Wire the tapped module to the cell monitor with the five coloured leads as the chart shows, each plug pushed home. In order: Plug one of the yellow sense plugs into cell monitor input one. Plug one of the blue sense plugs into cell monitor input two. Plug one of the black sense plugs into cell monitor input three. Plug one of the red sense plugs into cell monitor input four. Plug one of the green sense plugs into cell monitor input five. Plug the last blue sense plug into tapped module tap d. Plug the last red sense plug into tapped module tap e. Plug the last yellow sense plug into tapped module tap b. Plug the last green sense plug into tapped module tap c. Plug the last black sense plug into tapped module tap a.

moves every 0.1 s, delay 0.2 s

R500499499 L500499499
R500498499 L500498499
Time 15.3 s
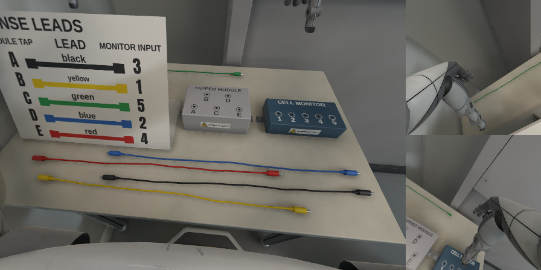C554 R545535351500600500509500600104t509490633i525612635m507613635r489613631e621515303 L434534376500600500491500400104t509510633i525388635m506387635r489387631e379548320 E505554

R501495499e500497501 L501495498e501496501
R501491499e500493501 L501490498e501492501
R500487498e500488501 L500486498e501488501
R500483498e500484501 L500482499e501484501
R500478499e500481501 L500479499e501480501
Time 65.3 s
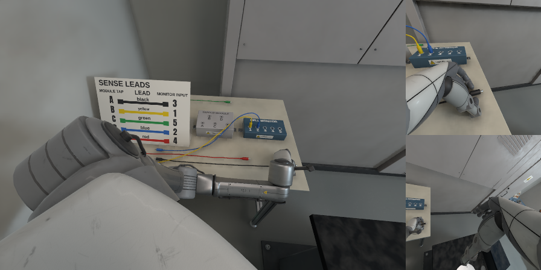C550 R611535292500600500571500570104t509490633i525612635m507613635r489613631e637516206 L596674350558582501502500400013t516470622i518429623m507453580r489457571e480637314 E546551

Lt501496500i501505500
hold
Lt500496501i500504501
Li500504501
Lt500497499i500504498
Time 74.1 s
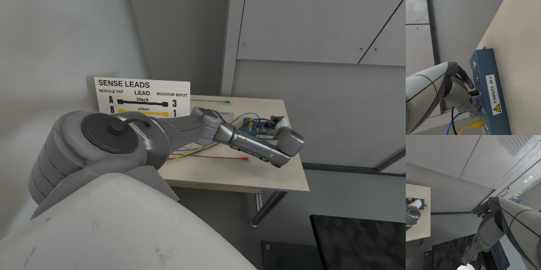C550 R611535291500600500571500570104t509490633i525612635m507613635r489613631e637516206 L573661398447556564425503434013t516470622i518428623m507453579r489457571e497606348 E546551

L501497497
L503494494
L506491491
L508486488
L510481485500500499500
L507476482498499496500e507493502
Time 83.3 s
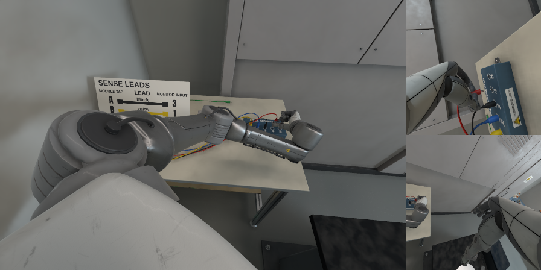C550 R611536291500600500571500570104t509490633i525612635m507613635r489613631e637516206 L583652397445555563425500434000t518460622i519439623m507452568r489453560e505602346 E546551

Lt501487494i502510495r500499499
L499499499500500500500t500488495
Lt501488494r500501500
Lt501488495
Lt501487495m500501501
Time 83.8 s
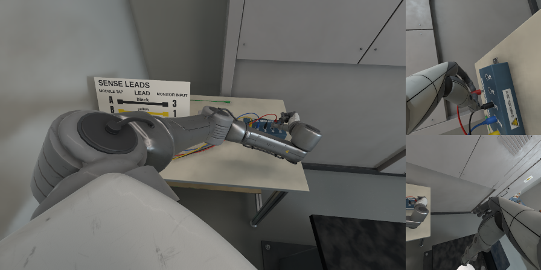C550 R611536291500600500571500570104t509490633i525612635m507613635r489613631e637516206 L583653397445556563425500434000t518460622i520439623m507451567r489452559e505603345 E546551

Lt501487495
L498500499501500500500t501487495i501510495
L498502499503500500500t501487494
L497504499504500500500t501487494
L497505499505500500500t501487494
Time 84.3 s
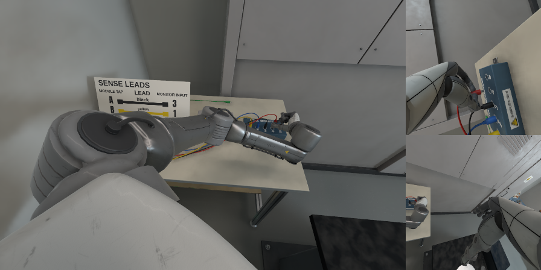C550 R611536291500600500571500570104t509490633i525612635m507613635r489613631e637516206 L583653397445555563425501434000t518460622i519439623m507452568r489453560e505603345 E546551

L497506499505500500500t501487495
L498506499t501487495
L498505500501500500500t501487495
L499505499t501487494
L499505499t501487494
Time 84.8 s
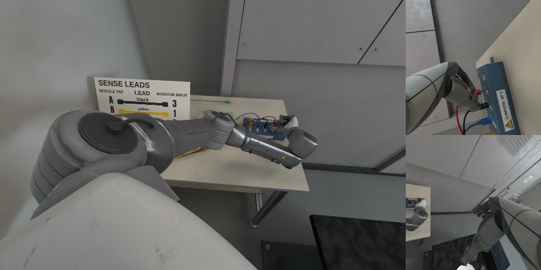C550 R611536291500600500571500570104t509490633i525612635m507613635r489613631e637516206 L582657397445550567425506434000t518460622i519439623m507452568r489453560e506605343 E546551

L499505499t501487494
L499506499t501484493i503513493r500500501
L498507500t501481492i503516492
L498509501t502479490i503518490
L497509501t502476488i502521487
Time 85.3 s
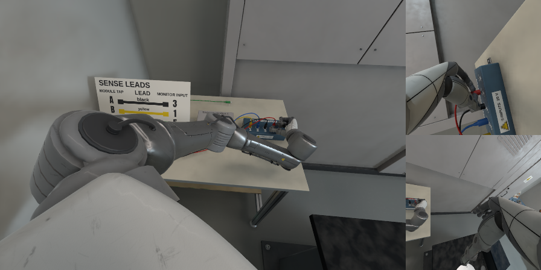C550 R611536292500600500571500570104t509490633i525612635m507613635r489613631e637516206 L583659397445550567425506434000t518460622i520439623m507452568r489453560e507606342 E546551

L497508501t502474486i502523485
L498505501t503473486
L498502500t503473486
L498500500t503473486
L498499501t503473486
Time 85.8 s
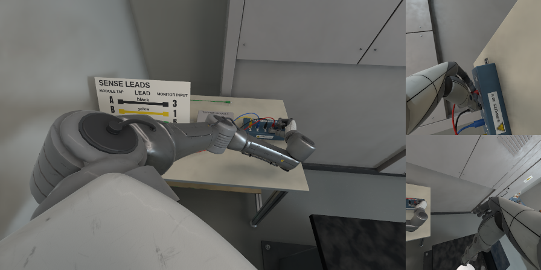C550 R611536292500600500571500570104t509490633i525612635m507613635r489613631e637516206 L583661398445550567425506434000t518460622i520439623m507452568r489453560e508607341 E546551

Lt503473486
L498498500t503473486
Lt503473486
Lt502476488i503520488r500500499
L498499501t501482491i502515492m500499499
L498500501t502480490i503517491
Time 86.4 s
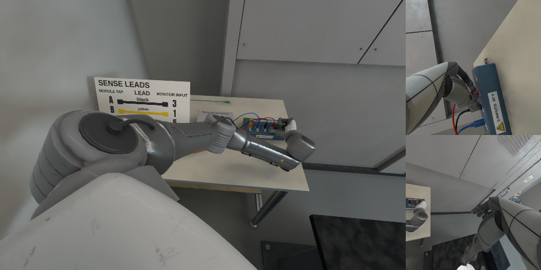C550 R611536291500600500571500570104t509490633i525612635m507613635r489613631e637516206 L582661397445550567425506434000t518460622i520439623m507452568r489453560e507607341 E546551

L498502501t503477488i504519489
L498504501t503475487i505521487
L498506501t503473486i505523486m500501501
L498505501t503473486
L498504501t503473486
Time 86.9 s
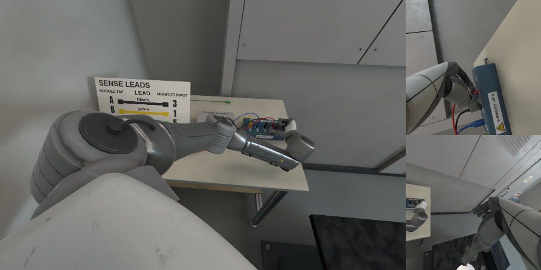C550 R611536292500600500571500570104t509490633i525612635m507613635r489613631e637516206 L582661398445550567425506435000t518460622i519439623m507451567r489453560e508607341 E546551

L498502501t503473486
L498501501t503473485
Lt503473485
Lt503473485
Lt503473486
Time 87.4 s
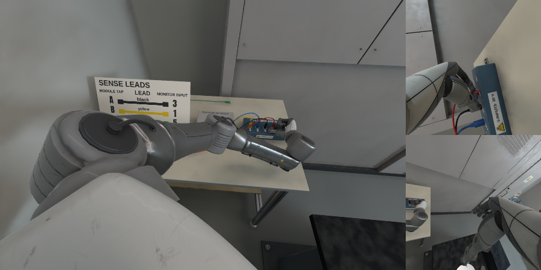C550 R611536292500600500571500570104t509490633i525612635m507613635r489613631e637516206 L582661397445550567425506435000t518460622i519439623m507452568r489453560e508607341 E546551

Lt503473485
Lt502482492i503515492
Lt500496498i500504498
Lt500501500i499500500
Li500499500
Lt500501500
Lt500501500i500498500
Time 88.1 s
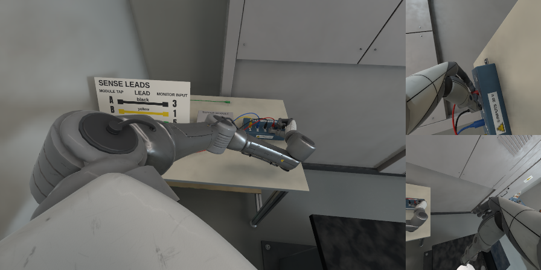C550 R611536292500600500571500570104t509490633i525612635m507613635r489613631e637516206 L582661397445550567425506435000t518461622i519439623m507452568r489453560e507607341 E546551

Lt499503500i499496500
Lt499508500i499491500m500501505r500502504
Lt499508500i499491500m500502508r500503507
Lt499504500i499495500m500502508r500502508
Lm500500506r500501506
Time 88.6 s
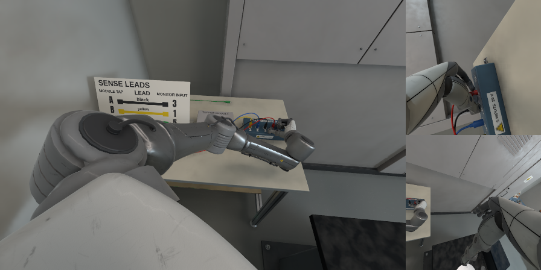C550 R611536291500600500571500570104t509490633i525612635m507613635r489613631e637516206 L582661397445550567425506434007t517466622i518433623m507452569r489454561e507607340 E546551

Lm500499504r500500504
L499498499r500500503
L500497497m500500502
L502496495
L505494492
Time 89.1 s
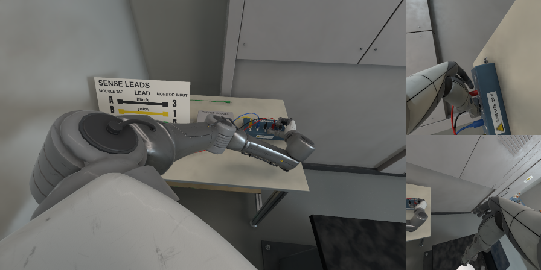C550 R611536291500600500571500570104t509490633i525612635m507613635r489613631e637516206 L582661397445550567425506434013t516470622i518428623m507453579r489456570e507607340 E546551

L507490490
L508485487
L508479487500499499500
L503472493499497496500e503490507
L497467501498496492500e495489514
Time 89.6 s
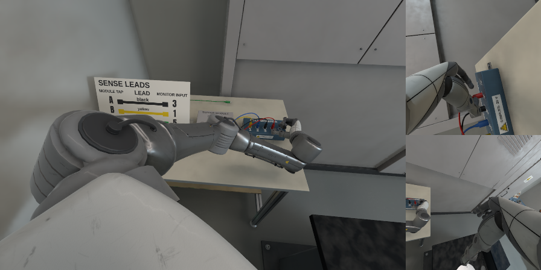C550 R611536291500600500571500570104t509490633i525612635m507613635r489613631e637516206 L586657393446550567425506435013t516470622i518428623m507453580r489456571e509606340 E546551

L488463510497494488500e486490519
L481463518495492485500
L476466524495490483500
L472472529495489482500
L470483533495489481500
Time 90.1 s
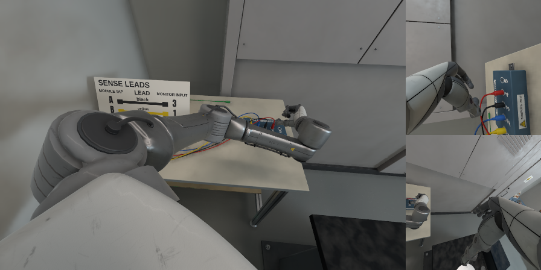C550 R611535291500600500571500570104t509490633i525612635m507613635r489613631e637516206 L584642394449561561431514429013t516470622i518428623m507453580r489456571e503601348 E546551

L468491536494489480500e468499513
L466498538494489480500e466500511
L465501539495489479500e466503508
L464503539495489479500e467504505
L464503539495490479500e469503504
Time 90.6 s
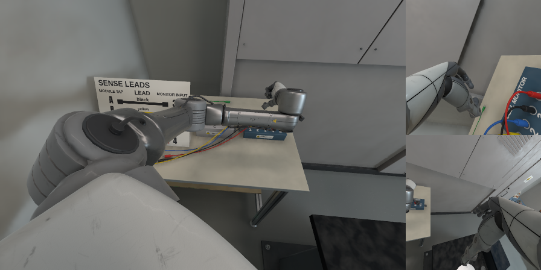C550 R611536291500600500571500570104t509490633i525612635m507613635r489613631e637516206 L568633412468585542457527414013t516470622i518428623m507453580r489456571e485601356 E546551

L465503539495490479500
L465503538495489479500
L465503538494489479500
L465504538494489479500
L466505537495489480500e482500500
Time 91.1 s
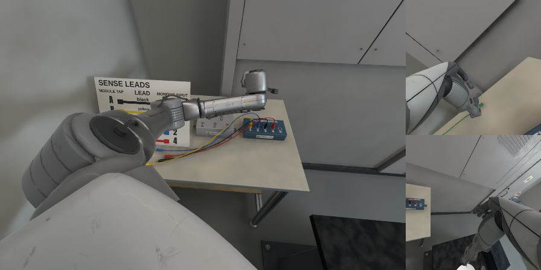C550 R611535291500600500571500570104t509490633i525612635m507613635r489613631e638516205 L550635434497596529488528405013t516470622i518428623m507453580r489456571e467603358 E546551

L467508534495490480500e485500500
L472515528495490480500e491505496
L477523520496490481500
L485533511496490482500
L491540504496491484500
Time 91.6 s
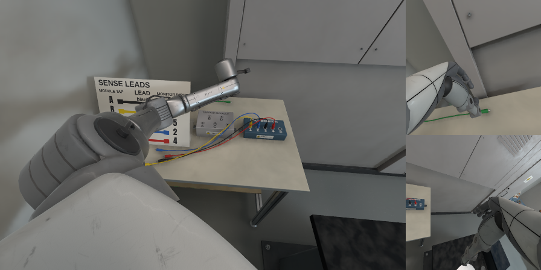C550 R611535291500600500571500570104t509490633i525612635m507613635r489613631e638516205 L534640453530593520516515403013t516470622i518428623m507453580r489456571e457604357 E546551

L496541500497493487500
L499538498498495491500
L501531497499497494500
L502523497
L502513497
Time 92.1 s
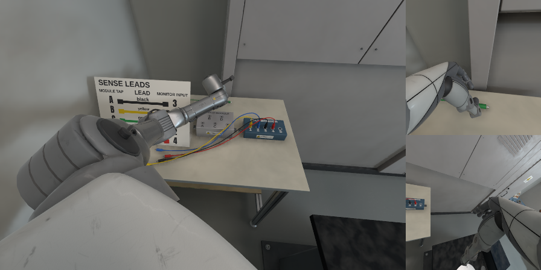C550 R611535291500600500571500570104t509490633i525612635m507613635r489613631e638516205 L529660457552583519533501406013t516470622i518428623m507453580r489456571e460612350 E546551

L502506497
L500502498
hold
hold
hold
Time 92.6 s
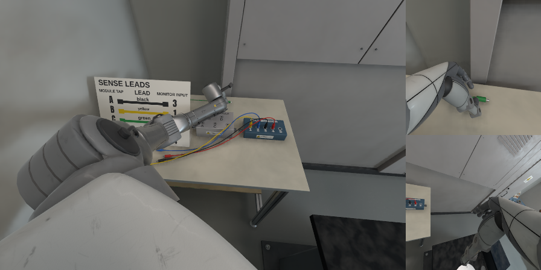C550 R611535291500600500571500570104t509490633i525612635m507613635r489613631e637516206 L530668457554582520534500406013t516470622i518428623m507453580r489456571e463615348 E546551

hold
hold
L500497498
hold
L500498499
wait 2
L503501498
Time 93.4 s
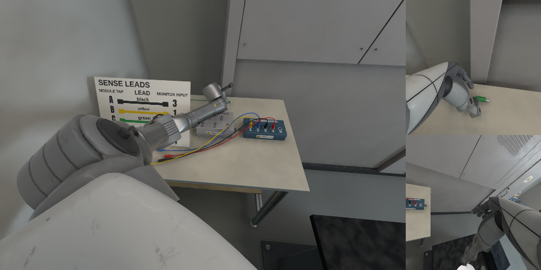C550 R611535291500600500571500570104t509490633i525612635m507613635r489613631e638516206 L530667457554582520534500406013t516470622i518428623m507453580r489456571e464615348 E546551

L507503499
L509506499500501499500
L510509499500502499500
L506509499
L502509498
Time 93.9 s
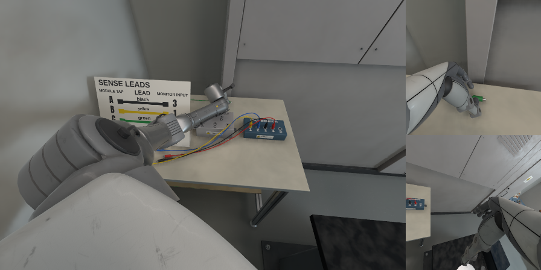C550 R611535291500600500571500570104t509490633i525612635m507613635r489613631e638516206 L533669457554582519533500406013t516470622i518428623m507453580r489456571e467614349 E546551

L500506498
L500503498
hold
hold
Lt500498500i500502500
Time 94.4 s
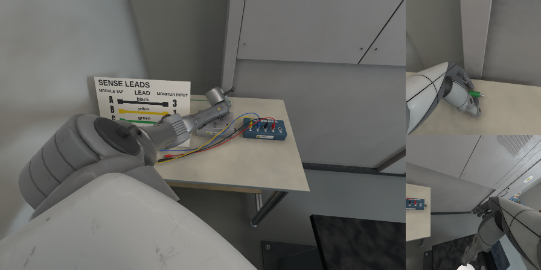C550 R611535291500600500571500570104t509490633i525612635m507613635r489613631e638516206 L535674457555582518532500405013t516470622i518428623m507453580r489456571e471614348 E546551

Lt500494499i501506498m500500497r500500497
Lt501489497i502511496
Lt501481494i503518492m500500496r500500497
L499499499t502477491i504521489m500500497r500500497
Lt501484494i503514494m500500497r500500497
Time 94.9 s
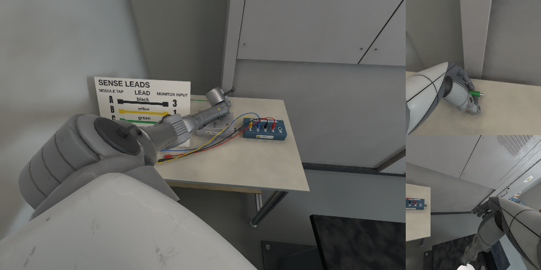C550 R611535291500600500571500570104t509490633i525612635m507613635r489613631e638516206 L535674457555582518532500405004t517464620i519434621m507453578r489456569e472614348 E546551

Lt501489497i502510497m500500497r500500497
Lt500493498i500507498m500500497r500499497
Lt500492498m500500497r500499497
Lt501489496i501509496m500500497r500499497
Lt501486494i502512494m500500497
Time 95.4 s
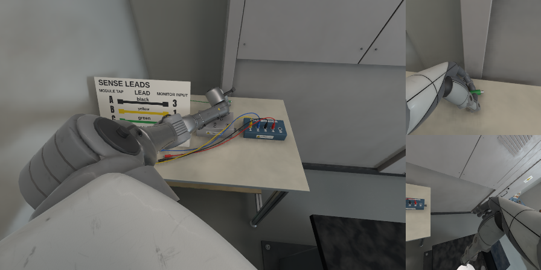C550 R611535291500600500571500570104t509490633i525612635m507613635r489613631e638516206 L535674457555582519532500405000t518460621i520438621m507453573r489456564e472614348 E546551

Lt501484493i502514493m500499498r500499498
Lt501482491i502517491r500498499
Lt502479490i504519489m500498499
Lt501480491i502518490m500499499
Lt502479490i501519489
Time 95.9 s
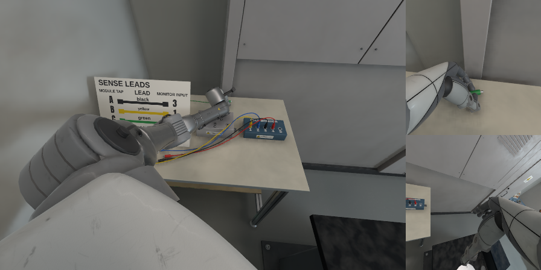C550 R611535291500600500571500570104t509490633i525612635m507613635r489613631e638516206 L535674457555582519532500405000t518460621i520438621m507453569r489454560e472614348 E546551

Lt502478489i503520488
Lt502476489i503522488
L499498498t502476489
L499496498t502476489i505522487
L500491499t502476488
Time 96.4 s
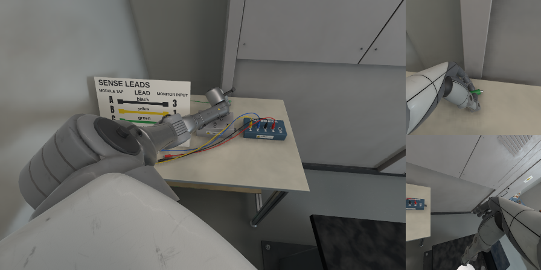C550 R611535291500600500571500570104t509490633i525612635m507613635r489613631e638516206 L535674457555582519532500405000t518460621i519438621m507452568r489453560e472614348 E546551

L501484499t501481491i504518490r500500499e496495505
L504477497t500486494i502513493m500499498e493494506
L509471495500501500500t500489496i502510495m500499499
L517465493500502500500t500490496i502509496
L524462492500502500500t500487495i503512494
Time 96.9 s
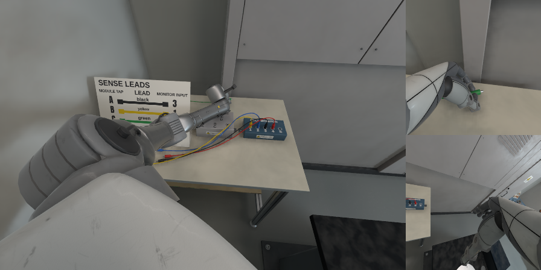C550 R611535291500600500571500570104t509490633i525612635m507613635r489613631e638516205 L535668457555582519532500405000t518460622i519438622m507451567r489453560e468613349 E546551

L528460491500502500500t500485493i503514492m500501501
L530460490500503500500t500482491i502517490
L532460490500503500500t501479490i502519489r500500501
L531461490499503500500t501480490i501518489e518485510
L531460489500503500500t500485493i501514492e518484510
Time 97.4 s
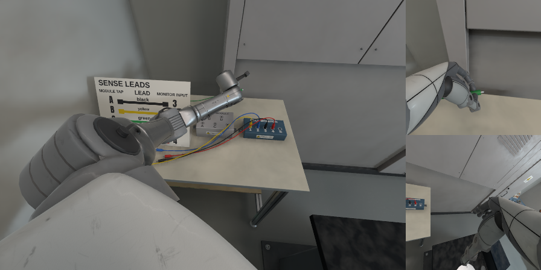C550 R611536291500600500571500570104t509490633i525612635m507613635r489613631e637516205 L548648453555582517529500404000t518460622i522438622m507451567r489453559e469610352 E546551

L532459489500503500500t500482492i503517490
L533461489500503500500t501480490i504519488
L533463489500503500500t500484493i501515492m500499499r500500499
L535466488500503500500t499490496i499509495
L537468487500503500500t499490496
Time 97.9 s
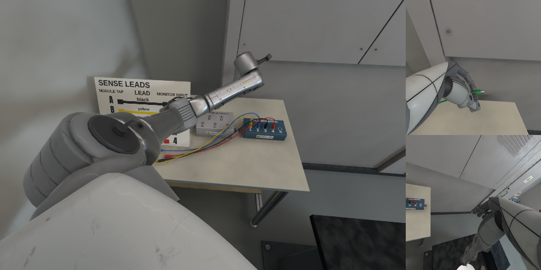C550 R611535291500600500571500570104t509490633i525612635m507613635r489613631e638516205 L566627448556582514524500403000t518460622i522438622m507452567r489453560e479603356 E546551

L538470487500503500500t499490496
L540471487500503500500t499490496m500501501e535476501
L540471487500503500500t499490496e536474500
L539471486500503500500t499489495i502511494r500500501e537474497
L539472487500502500500t499490496i502510495e538472495
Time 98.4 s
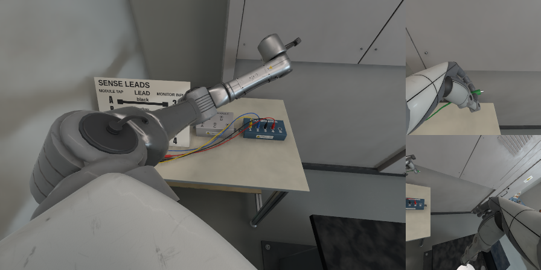C550 R611536291500600500571500570104t509490633i525612635m507613635r489613631e637516205 L587611442557582511519500402000t518460622i519438622m507451567r489453559e495593358 E546551

L538472487500502500500t498490496
L534474488500502500500t498489495i502511494
L529478489501502500500t499486494i503513493
L520484492t499483493i503516491
L511489495t499484493i502515491
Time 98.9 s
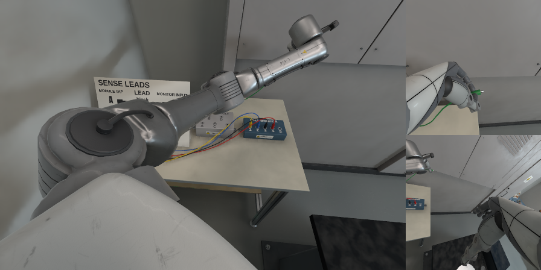C550 R611535291500600500571500570104t509490633i525612635m507613635r489613631e637516205 L609596435557582507514499401000t518460622i519438622m507452568r489453560e513579355 E546551

L504494497500501499500t498490496i499509495m500499499r500500499
Lt498490496i494507496
Lt499489496
L498499499t499488496i500510495m500500501
Lt499488496i502511495
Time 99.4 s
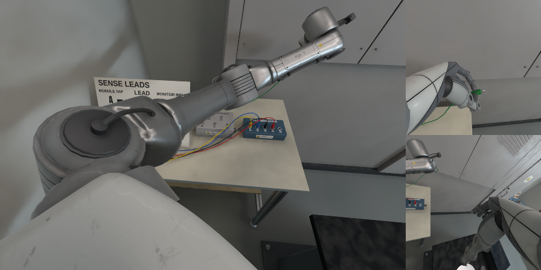C550 R611535291500600500571500570104t509490633i525612635m507613635r489613631e637516205 L616591433557582507512500401000t518460622i521439622m507451567r489453560e519573353 E546551

Lt499488495r500500501
Lt499488495
Lt499488495
Lt498488495
Lt498488495
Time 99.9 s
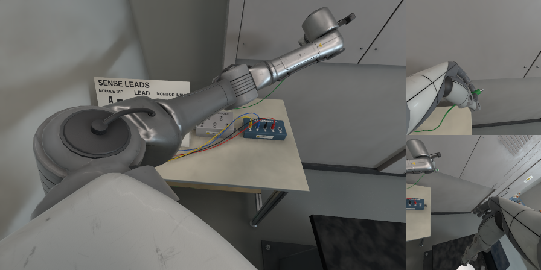C550 R611535291500600500571500570104t509490633i525612635m507613635r489613631e637516205 L616591433557582507512500401000t518460622i519438623m507451568r489453560e519573353 E546551

Lt498488495i502512494
Lt498488495
Lt498488495
Lt498488495
Lt498488495
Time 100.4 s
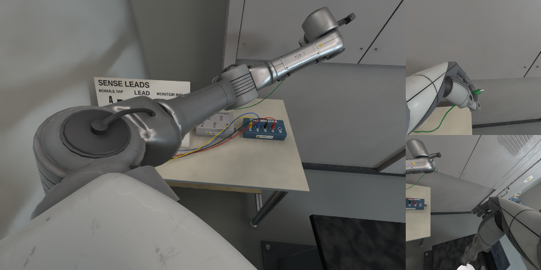C550 R611535291500600500571500570104t509490633i525612635m507613635r489613631e637516205 L616591433557582507512500401000t518460622i519439623m507451568r489453560e519573353 E546551

Lt498488495
Lt498488495
L497500497501500502500t498488495
L496502494501501504500t498488495
L493505488503504508500t497488495
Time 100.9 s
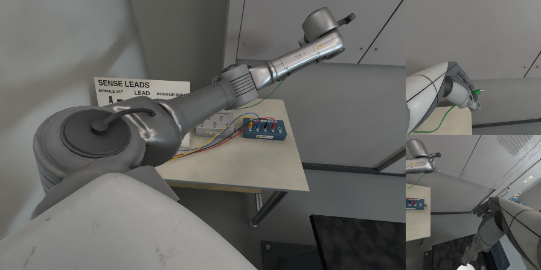C550 R611535291500600500571500570104t509490633i525612635m507613635r489613631e637516205 L616591433557582507512500401000t518461622i519439623m507451568r489453560e519573353 E546551

L489508483505506512500t497488495
L487512479506508516500t498487494i503513493
L485514475507510519500t498484493i503515491
L485515473507510520500t498481491i503518489
L485516472507510521500t499479490i503519488
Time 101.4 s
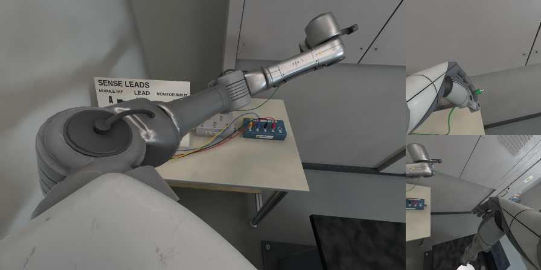C550 R611535291500600500571500570104t509490633i525612635m507613635r489613631e637516205 L611596426542590509503509400000t518461622i519439623m507451568r489453560e515578354 E546551

L485516472507510521500t499476489i503522486e493507501
L484517473507510521500t500474487i504524484
L485519475507511521500t499474487
L487522477507511521500t500474486i505524483
L489525481507510521500t499474486
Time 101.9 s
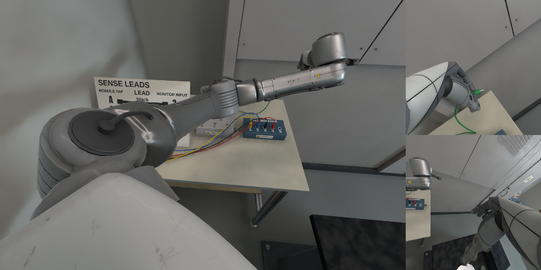C550 R611535291500600500571500570104t509490633i525612635m507613635r489613631e637516206 L602605412508598519479520404000t518460622i519439623m507451568r489453560e509585355 E546551

L492529485507510521500t499474486
L494532488508510521500t500474486
L495534490508510521500t499476488i504522485
L494535491507510520500t498482492i503517490m500500499r500500499e508505492
L494535491507510520500t497487495i502512493m500500498r500499498e508505491
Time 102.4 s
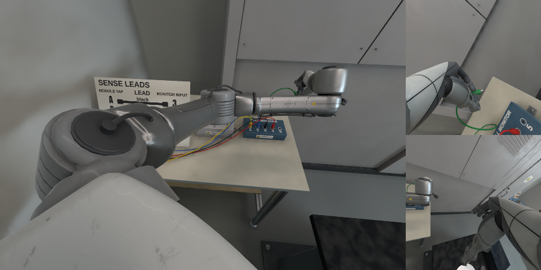C550 R611535291500600500571500570104t509490633i525612635m507613635r489613631e637516206 L596620404475590535452520414000t518461622i520439623m507451568r489453560e508590353 E546551

L494535490507510520500t496487495m500500499r500500499e510508488
L495535489507510520500t496488495i502511493e511510486
L497532489507509517500t496488495m500500501e511510485
L498529489506508514500t496488495r500500501e511510485
L498525492504505510500t496488495e510508486
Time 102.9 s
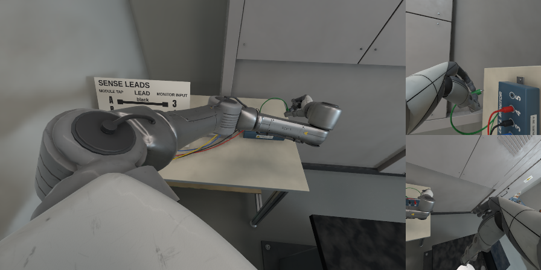C550 R611536291500600500571500570104t509490633i525612635m507613635r489613631e637516206 L593640399451569554432508428000t518461622i520439623m507451566r489453559e512595347 E546551

L498519495502503506500t496488495
L498513497t496487494i502513493
L498508498t496488495i502511494
L498503499500500500500t496488495i501511494
Lt496489495
